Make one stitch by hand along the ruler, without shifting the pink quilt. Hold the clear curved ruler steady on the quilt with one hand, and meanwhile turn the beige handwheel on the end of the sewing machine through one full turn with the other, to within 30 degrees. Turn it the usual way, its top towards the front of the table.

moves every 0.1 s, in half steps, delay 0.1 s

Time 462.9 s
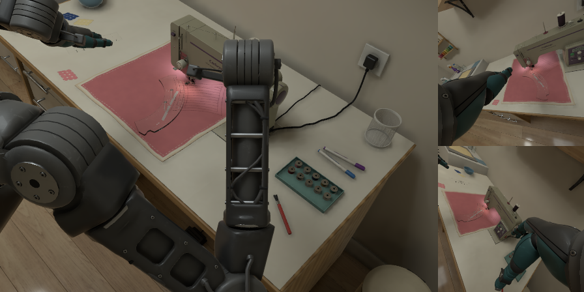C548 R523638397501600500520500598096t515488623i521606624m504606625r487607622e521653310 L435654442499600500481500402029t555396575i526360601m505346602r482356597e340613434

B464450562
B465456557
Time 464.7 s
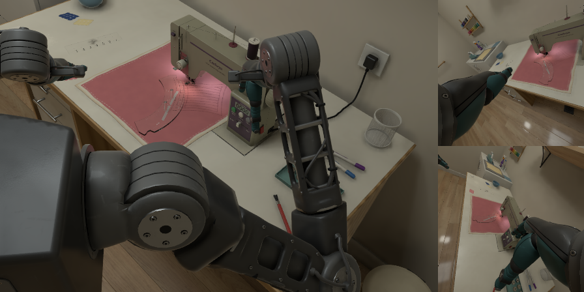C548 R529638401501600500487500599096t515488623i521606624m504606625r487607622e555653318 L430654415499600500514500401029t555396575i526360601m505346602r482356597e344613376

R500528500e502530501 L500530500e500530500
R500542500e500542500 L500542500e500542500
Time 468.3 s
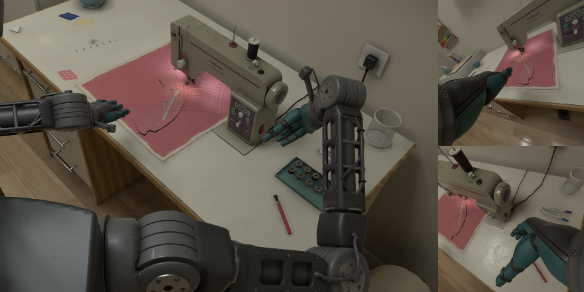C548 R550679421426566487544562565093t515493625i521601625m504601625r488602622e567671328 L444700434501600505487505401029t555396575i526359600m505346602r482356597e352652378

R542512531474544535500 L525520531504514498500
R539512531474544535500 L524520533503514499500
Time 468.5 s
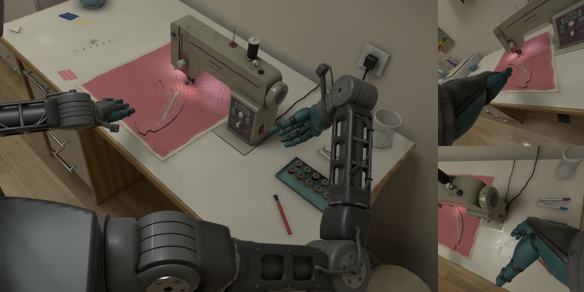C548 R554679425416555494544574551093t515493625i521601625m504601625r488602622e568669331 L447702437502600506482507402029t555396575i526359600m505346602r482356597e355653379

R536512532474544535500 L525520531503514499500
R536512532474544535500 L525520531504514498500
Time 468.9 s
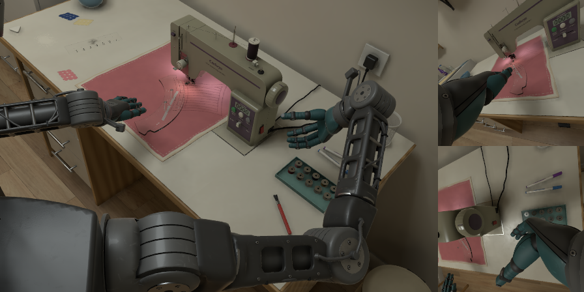C548 R562681432406531515534592522093t515493625i521601625m504601625r488602622e567667336 L452707444503600508472509404029t555396575i526359600m505346602r482356597e359655379

R530512535474544535500 L526522530506512499500
R529510536474544535500 L525522531504514498500e529504503
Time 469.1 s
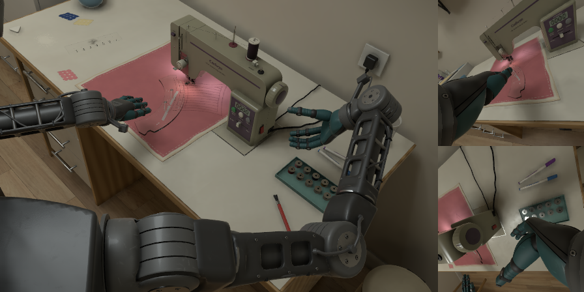C548 R566682436406521527524597508093t515493625i521601625m504601625r488602622e567666339 L455709447504599510468510406029t555396575i526359600m505346602r482356597e362656379

R526510537472544534500 L524522528503514499500e526500501
R520510538473544537500 L524522528503514499500
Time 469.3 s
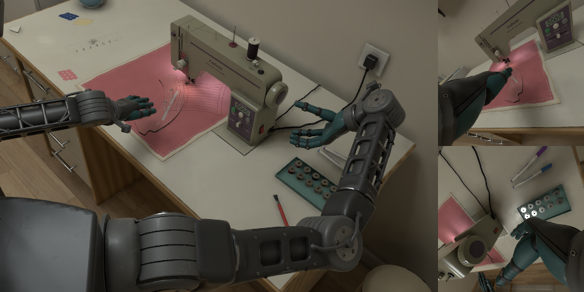C548 R569682440410512541511599495093t515493625i521601625m504601625r488602622e566667342 L457712450505599510463511408029t555396575i526359600m505346602r482356597e365657379

R515510539474542535500 L525524527504514498500
R509508537477536530500 L520522523504510498500
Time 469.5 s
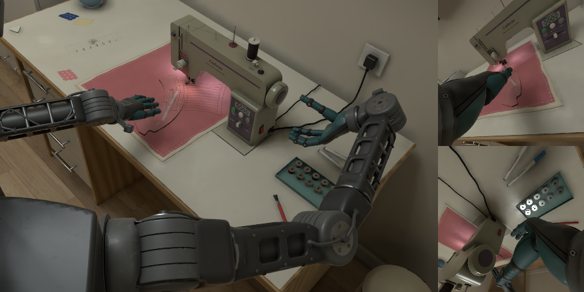C548 R571683446418504557492598483093t515493625i521601625m504601625r488602622e564668346 L461715454505599511457512411029t555396575i526359600m505346602r482356597e370658379

R503506531482530524500 L515518517503508499500
R501502520487520515500 L509512511501506498500
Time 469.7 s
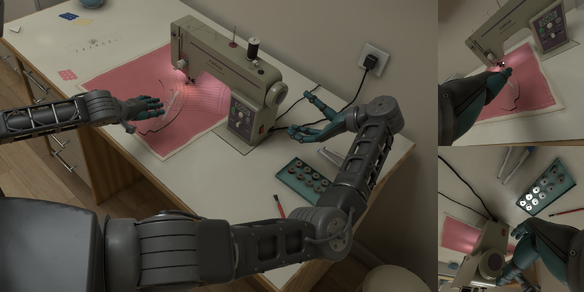C548 R572684449423501564483596478093t515493625i521601625m504601625r488602622e563668348 L462716456506599512455513412029t555396575i526359600m505346602r482356597e372658379

R499502512492512509500 L506508506501504498500
R499500504498506503500
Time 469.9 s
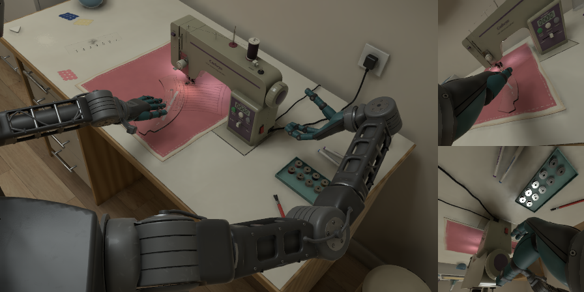C548 R572684451428500569477594476093t515493625i521601625m504601625r488602622e562669348 L463718457507599512453513413029t555396575i526359600m505346602r482356597e374659379

R499500502 L502500501
hold
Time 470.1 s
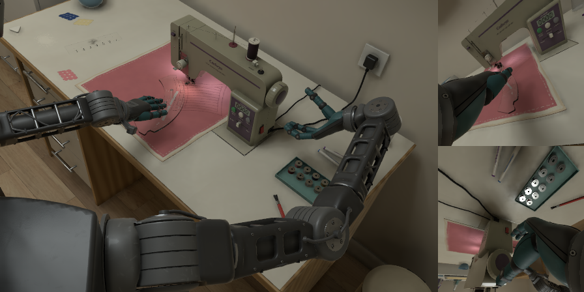C548 R572684451429500570476594476093t515493625i521601625m504601625r488602622e562669348 L463718457507599512453514413029t555396575i526359600m505346602r482356597e374659379

hold
R496500502 L500506500
R488498507 L498516499
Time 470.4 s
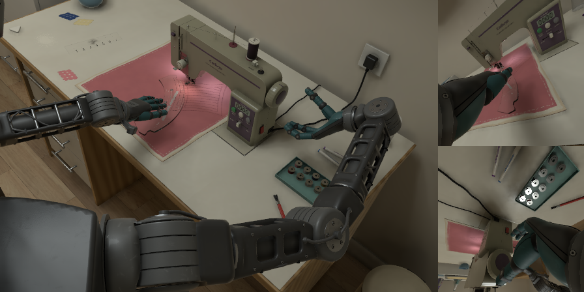C548 R572684451429500570476594476093t515493625i521601625m504601625r488602622e562669348 L463718457507599512453514413029t555396575i526359600m505346602r482356597e374659379

R475496512 L495530497
R467494516 L493542496i500498497
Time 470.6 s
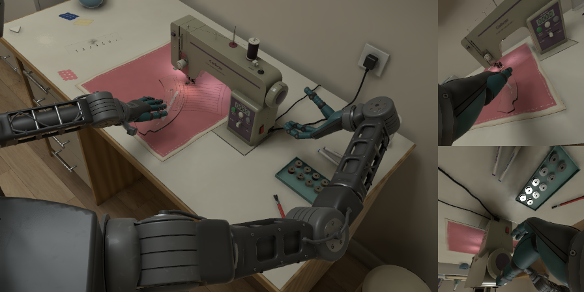C548 R571684452429500570476594476093t515493625i521601625m504601625r488602622e562669348 L463719457507599512453514413029t555396575i526359600m505346602r482356597e374660379

R464496521 L492546494
R464496524e495502511 L494542494
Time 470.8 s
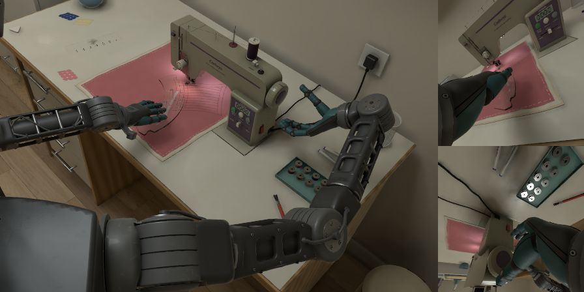C548 R568683454429500570476594476093t515493625i521601625m504601625r488602622e561670349 L462723456507599512453514413029t555396575i526359600m505346602r482356597e374662378

R468498526e494500513 L496536495
R472498524 L497532493
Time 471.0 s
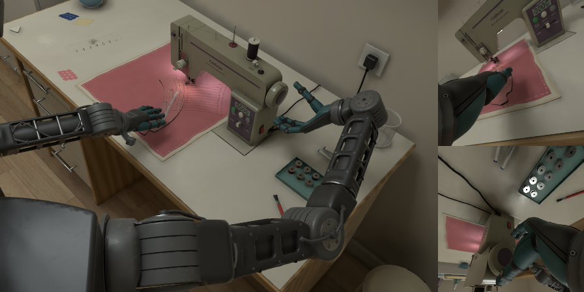C548 R563683457429500570476594476093t515493625i521601625m504601625r488602622e560671350 L462729456507599512453514413029t555396575i526359601m505346602r482356597e375665377

R477500520 L497524493
R482498517 L496520495
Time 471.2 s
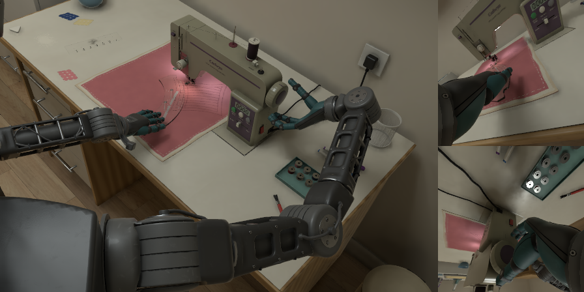C548 R561683459429500570476594476093t515493625i521601625m504601625r488602622e560671351 L462731455507599512453514413029t555396575i526359601m505346602r482356597e375666377

R488500511 L498512499e500514493
R494500508 L498508499m500503503e500516493
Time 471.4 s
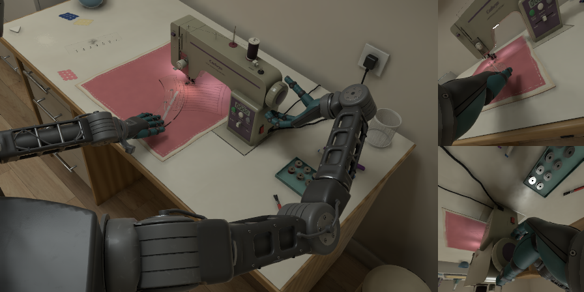C548 R559683461429500570476594476093t515493625i521601625m504601625r488602622e559671352 L461733454507599512453514413029t555396575i526359600m505346602r482356597e374667376

Li501497496
L498506499m499502502
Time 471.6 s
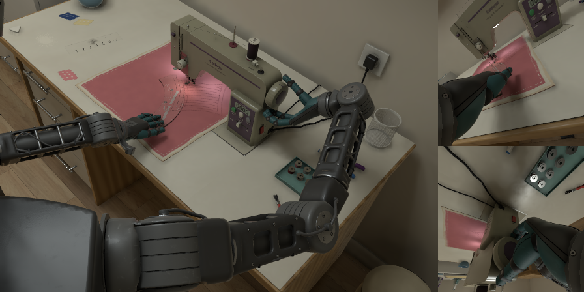C548 R558682462429500570476594476093t515493625i521601625m504601625r488602622e559671353 L461734455507599513453515413029t555396575i526359600m505346601r482356597e374669375

Lm499501501
Li501498496m499501500
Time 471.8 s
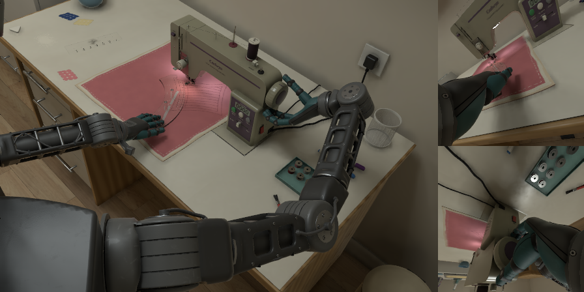C548 R558683462429500570476594476093t515493625i521601625m504601625r488602622e559671353 L461734455507599513453515413030t555396575i526358599m505345601r482356597e374669375

Rt500505500i500494500m500494500r500494500 Li501498496
Rt500511500i500488500m500488500r500488500 L499506497i501498495m499502502
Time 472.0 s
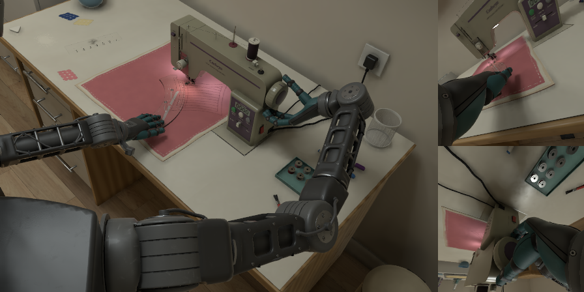C548 R558683462429500570476594476093t515493625i521600625m504601625r488601622e559671353 L461734455507599513453515413030t555396575i527358598m505345600r482356597e374669375

Rt500511500i500489500m500488500r500488500 L498508496
Rt500510500i500489500m500488500r500488500 L498508496i500500498m499501501r500501501
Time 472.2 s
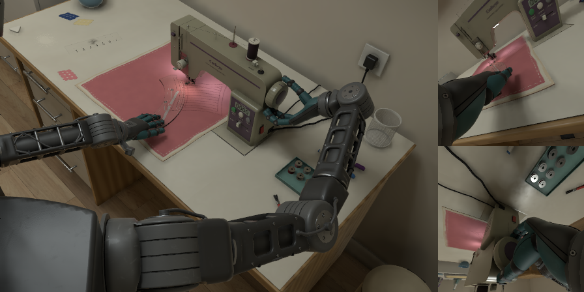C548 R558683462429500570476594476076t515501625i521591626m504592625r488593622e559671353 L461735454507599513453515413031t555396575i527356596m504345599r482355597e374669375

Rt500501500i500499500m499500500r500495500 L498508496m500502503
Rt501514500i500494500m500498499 L499508497i500500502m500504505r500499500
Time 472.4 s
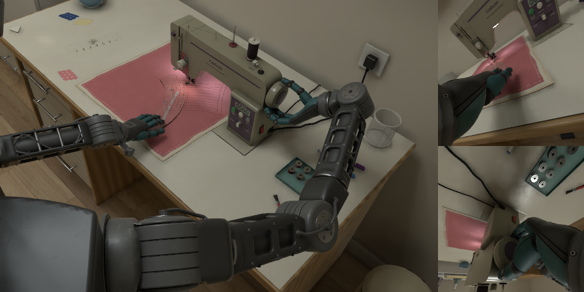C548 R558683462429500570476594476071t515503625i521588626m504588625r488586622e559671353 L461735454507599513453515413032t555396575i527356594m504344598r482355596e374670375

Rt501528499i499487500m500494500 Li500501502m500505506r500499500
Rt502535496i499482499m501491499 Lm500504505r500501502
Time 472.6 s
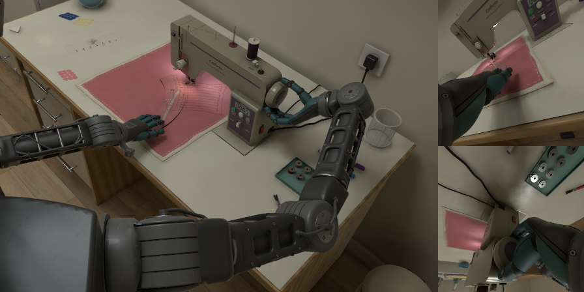C548 R558682462429500570476594476070t515504625i521588625m504589625r488585622e559671353 L461735454507599514453515413032t555396575i527355595m504344598r482353595e374670375

Ri499481499 Lm500504505
Rt502535495i500479498m501488498r500498500 Li500501502m500504505
